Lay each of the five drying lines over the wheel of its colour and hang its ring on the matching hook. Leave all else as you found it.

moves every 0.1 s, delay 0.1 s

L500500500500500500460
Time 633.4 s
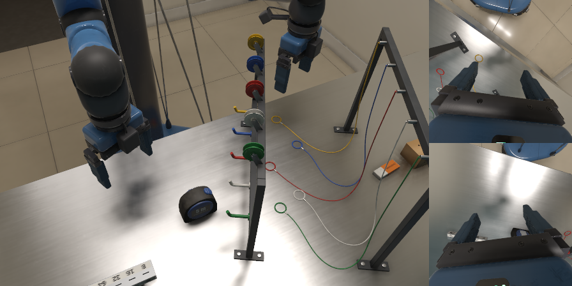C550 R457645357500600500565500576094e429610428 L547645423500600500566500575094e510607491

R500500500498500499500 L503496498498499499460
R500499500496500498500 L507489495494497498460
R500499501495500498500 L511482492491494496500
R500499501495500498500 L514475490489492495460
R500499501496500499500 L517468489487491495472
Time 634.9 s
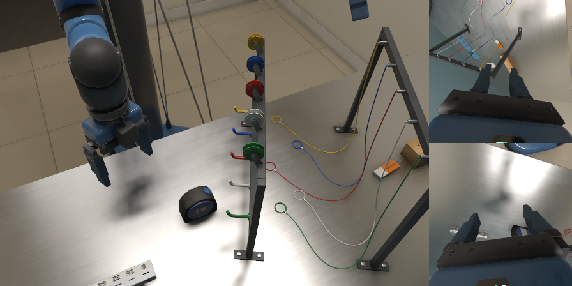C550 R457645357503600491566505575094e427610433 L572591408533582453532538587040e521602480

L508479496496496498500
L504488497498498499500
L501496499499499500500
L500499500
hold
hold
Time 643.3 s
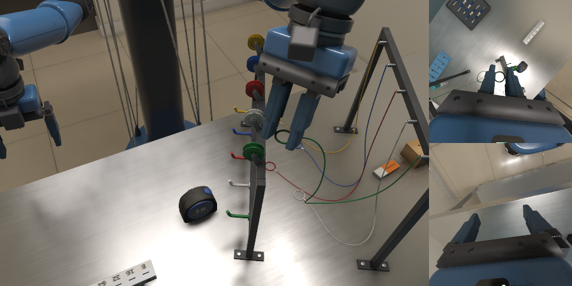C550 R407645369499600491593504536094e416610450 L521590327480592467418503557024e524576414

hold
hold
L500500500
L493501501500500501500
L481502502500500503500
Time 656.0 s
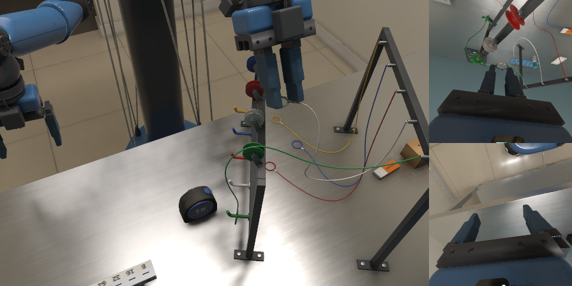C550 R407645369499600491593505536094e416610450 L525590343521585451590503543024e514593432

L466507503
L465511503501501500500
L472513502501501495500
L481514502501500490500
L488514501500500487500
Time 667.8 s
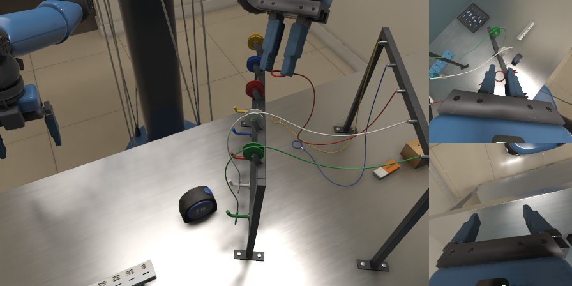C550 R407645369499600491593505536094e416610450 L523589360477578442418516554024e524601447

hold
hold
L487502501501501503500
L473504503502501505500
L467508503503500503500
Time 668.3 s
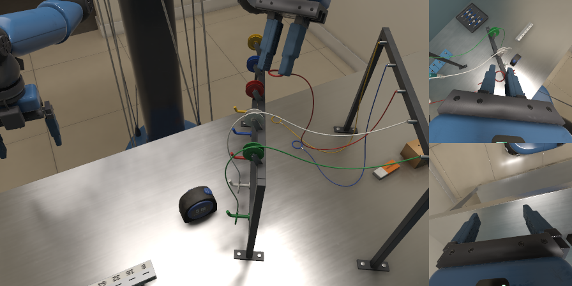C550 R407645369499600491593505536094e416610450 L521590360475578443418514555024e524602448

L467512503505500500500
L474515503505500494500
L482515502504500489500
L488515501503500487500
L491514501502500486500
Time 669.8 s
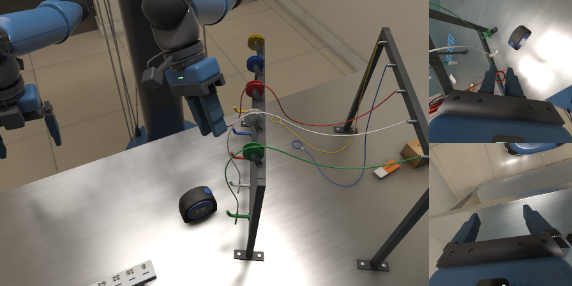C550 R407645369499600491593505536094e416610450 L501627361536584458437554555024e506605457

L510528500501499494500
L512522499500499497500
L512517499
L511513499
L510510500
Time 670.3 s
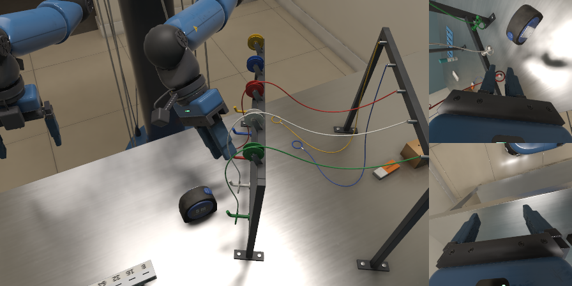C550 R407645369499600491593505536094e416610450 L507643361546580460442561555024e507606459

L508508500
L505505500
hold
hold
L499499500500500500516
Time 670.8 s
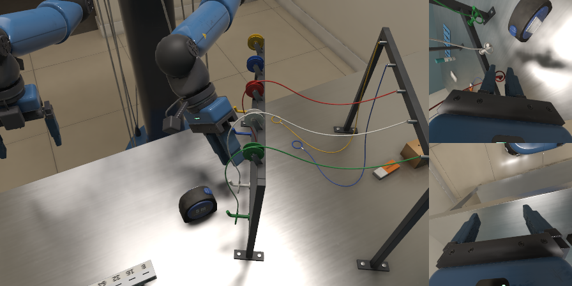C550 R407645369499600491593505536094e416610450 L510646361545580460442561555024e508606460

hold
hold
hold
hold
hold
hold
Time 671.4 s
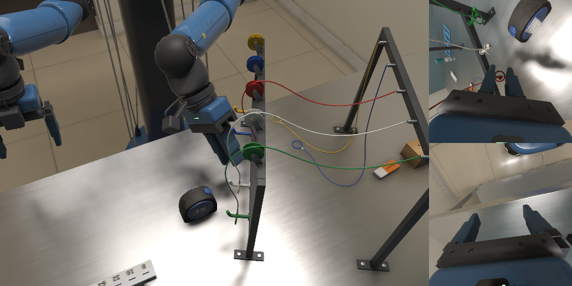C550 R407645369499600491593505536094e416610450 L510646361545580460442561555034e508606460

hold
L499499501
L489493505500501499500
L478486508501502499500
L472474508500504498500
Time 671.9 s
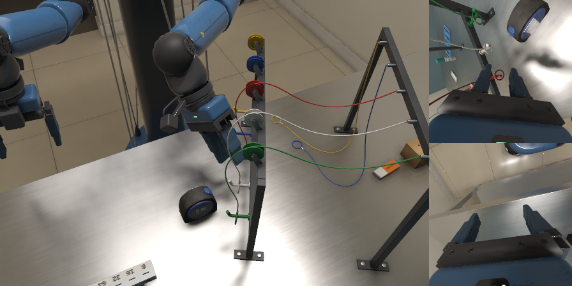C550 R407645369499600491593505536094e416610450 L506644362546579460443561556040e507606460

L471462506499505497500
L478454503499505498500
L487450500499505499500
L498448497499505499500
L507449496498506499500
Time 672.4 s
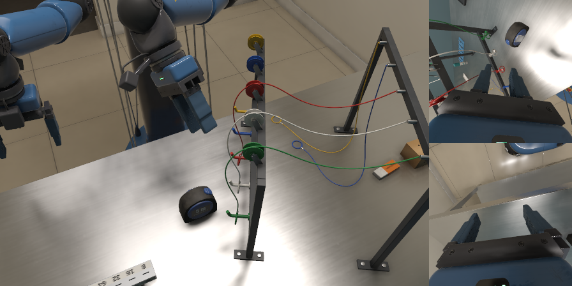C550 R407645369499600491593504536094e416610450 L495620364544577454451564560040e502604457

L516451497497506499500
L524454498497506499500
L531458499497505500500
L535461500497504500500
L537465501497504500500
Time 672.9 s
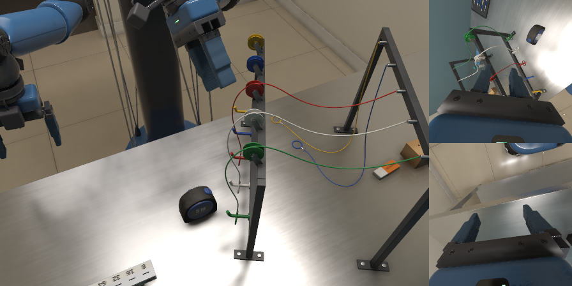C550 R407645369499600491593504536094e416610450 L505597363539574446458567561040e504603453

L537470501498504500500
L532476500498504500500
L524481500498503500500
L513490501
hold
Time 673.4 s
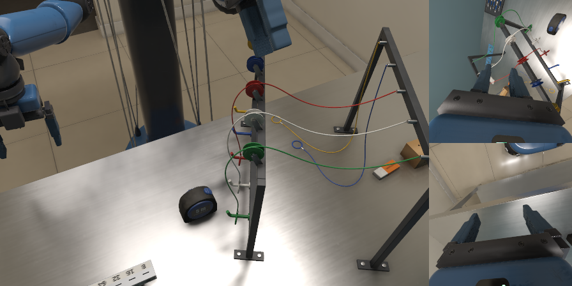C550 R407645369499600491593505536094e416610450 L523581363534572440462569561040e510602447

L500499500
hold
B499500500
B491498499
B477495499
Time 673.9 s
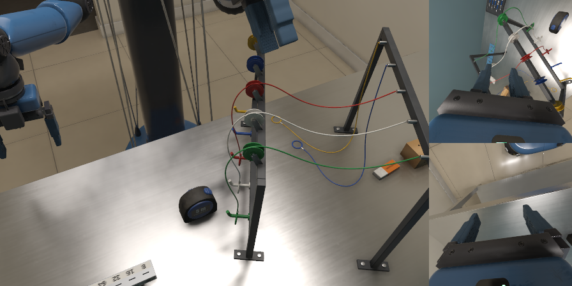C550 R407645369499600491593505536094e416610450 L524580363535572440462570561040e511601447

B463492500
B454491500
B451490500
B455491500
B466493500
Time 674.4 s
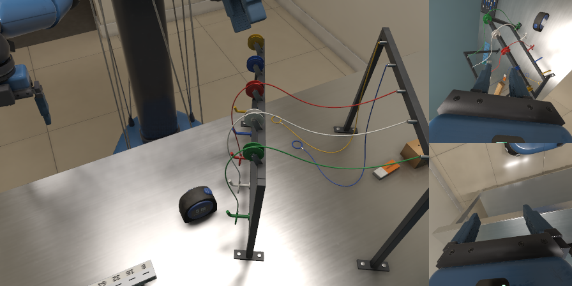C550 R393644389499600491593504536094e402610472 L511580384535571439462570561040e497601469

B482496499
hold
hold
hold
hold
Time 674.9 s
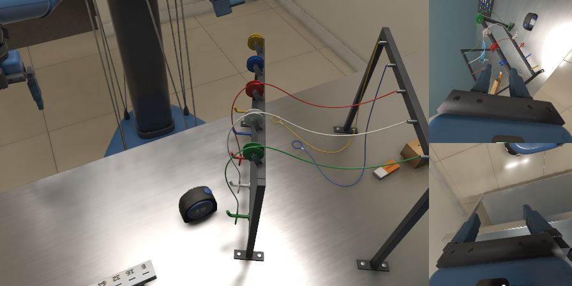C550 R390645394498600491593505536094e399610475 L508581388534572440462569561040e494602472

hold
hold
hold
hold
hold
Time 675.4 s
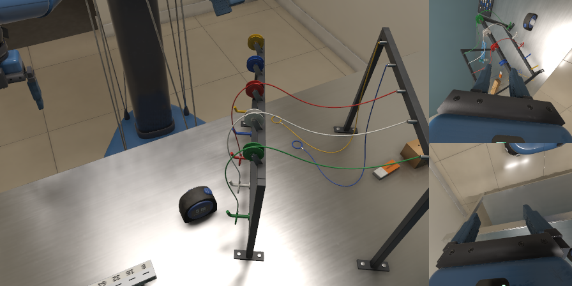C550 R390644395499600491593504536094e399610476 L507580389535572439463570561040e494601473

hold
L512504497502501502496
L524510494504503503500
L535516490506504505500
L542522487509505506500
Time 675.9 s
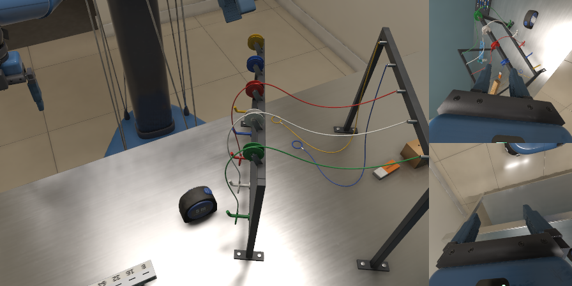C550 R390645395499600491593504536094e399610476 L514584386530576442462566565036e500601471

L543528488510506507500
L540533491510506508500
L534538495511506508500
L529542499512506508500
L525544502512507508500
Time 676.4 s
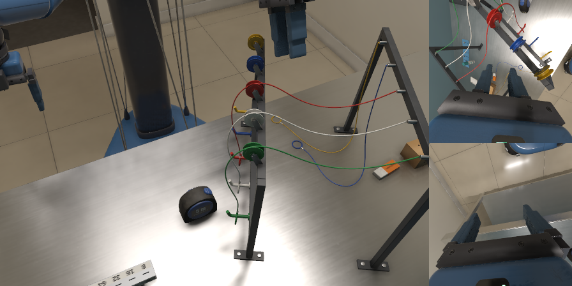C550 R390645394499600491593505536094e399610476 L536602381512589457462545581036e513598468

L522547504511507508500
L518550506511506507500
L515550506512506507500
L512551507512506507500
L508550508511506506500
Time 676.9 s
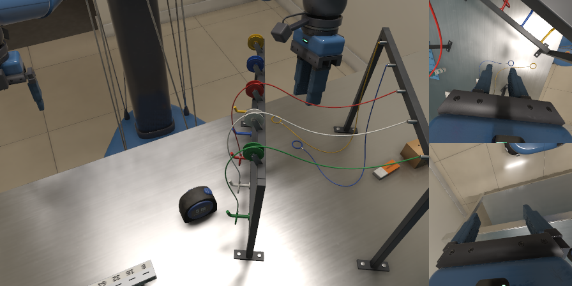C550 R390645394499600491593505536094e399610476 L547630384493597478468519593036e520596466

L503546508510506505500
L501541506508505504500
L500531504506504503500
L499520503504502502500
L499509502502501500500
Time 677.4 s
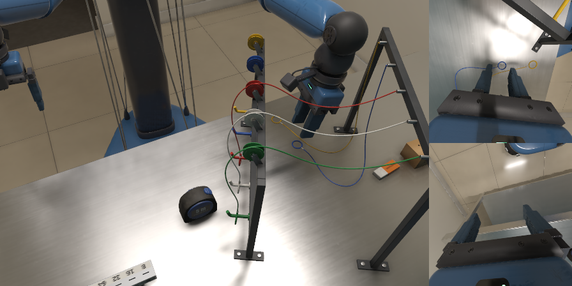C550 R390645394499600491593505536094e399610476 L548652387483598495476501597036e523592462

hold
hold
hold
hold
L497510500
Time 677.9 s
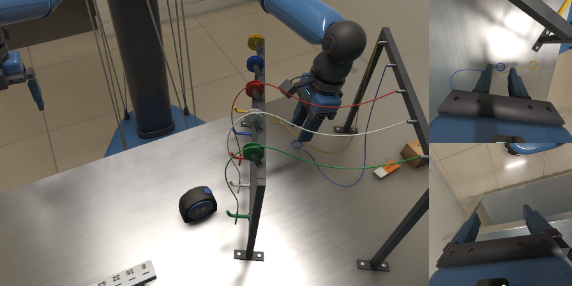C550 R390645394499600491593505536094e399610476 L548654388483599496477500597036e523592462

L495521501
L495522501499500501500
L497518499
L498513499
L498508500
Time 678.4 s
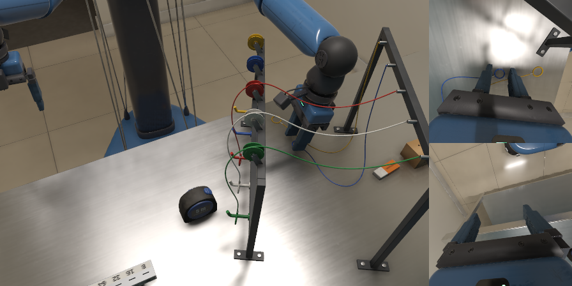C550 R390645394499600491593505536094e399610476 L546663388482598496477500597036e523592461

L499505500
hold
L500502500
L500502500500500500481
hold
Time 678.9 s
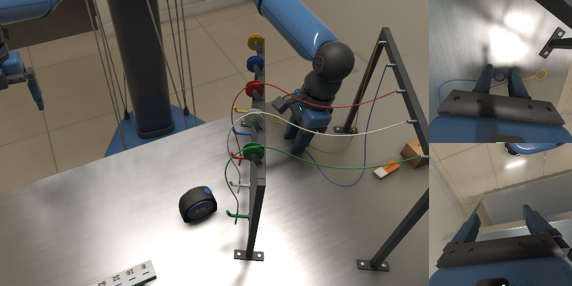C550 R390645395499600491593505536094e399610476 L546665388483598496477500597036e523592461

hold
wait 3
L500502500500500500492
hold
hold
L502489500498497500500
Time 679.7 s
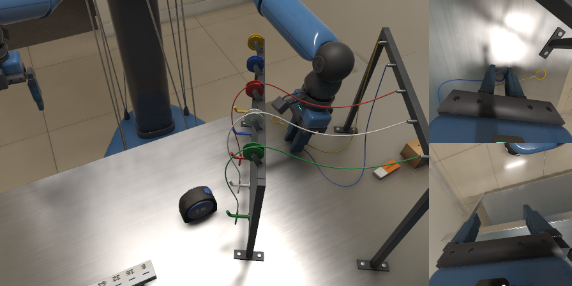C550 R390645395499600491593505536094e399610476 L546665388483598496477500597024e523592461

L504474500496494501500
L503459497494490501500
L501451495493487501500
L498448493492487502500
L496447490491486502500
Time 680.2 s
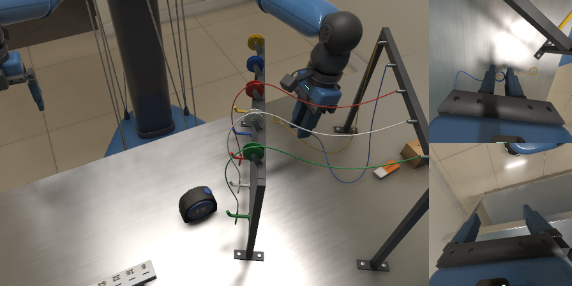C550 R390645394499600491593505536094e399610476 L547646386484597482461510591024e521597468

L494448489491485502500
L492448489491486503500
L489448488491486503500
L487448489491486503500
L484450490491486504500
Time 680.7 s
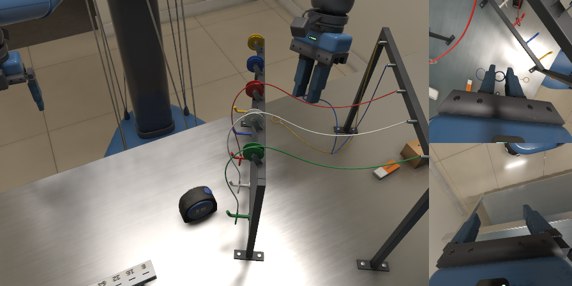C550 R390645394499600491593505536094e399610476 L543617380488591462437523574024e519597468

L480452491492487504500
L476456493493488505500
L472462495494490506500
L472473499496493505500
L475484502497496505500
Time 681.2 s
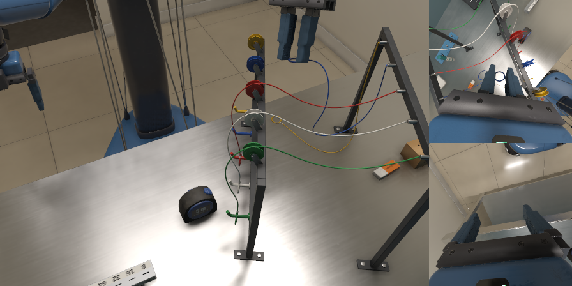C550 R390645394499600491593505536094e399610476 L531594376490585448421525556024e516596464

L485492501
L496497501500500501500
hold
hold
hold
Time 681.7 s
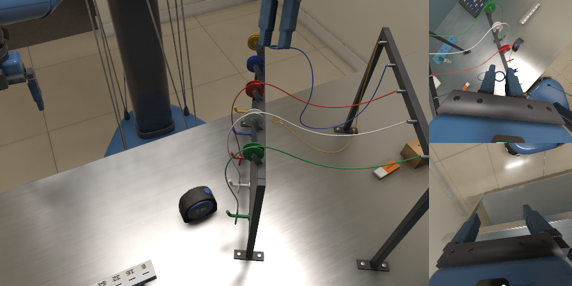C550 R390645394499600491593505536094e399610476 L525590377489583445418523552024e514596464

hold
L485501501500500503500
L471504502501500505500
L466509502502500502500
L466513502504500499500
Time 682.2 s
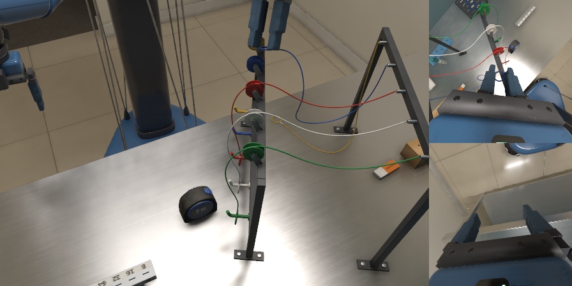C550 R390645394499600491593505536094e399610476 L517591377485583446417519552024e510597465

L473516502505500493500
L482518502505500488500
L487516502505499486500
L490514501505499486500
L492514500505499486500
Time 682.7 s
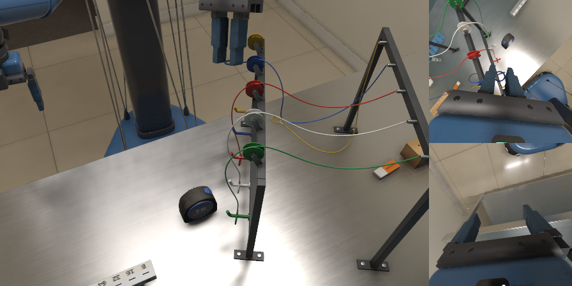C550 R390645394499600491593505536094e399610476 L505600378502589454421529554024e500599466

L494515500506498485500
L495516500506498485500
L495519500506497484500
L496526501506496483500
L498534500505496483500
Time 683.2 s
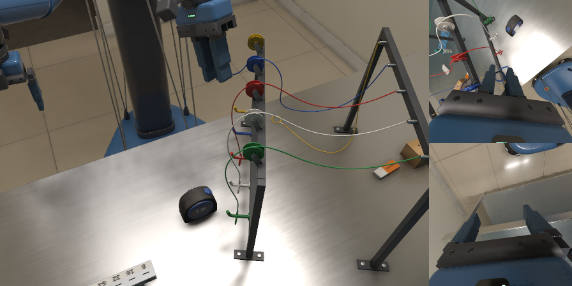C550 R390645394499600491593505536094e399610476 L501610378530589466429545555024e493598466

L501540500505496484500
L503543500505496485500
L506541499504497487500
L507537499503498490500
L510531499501498494500
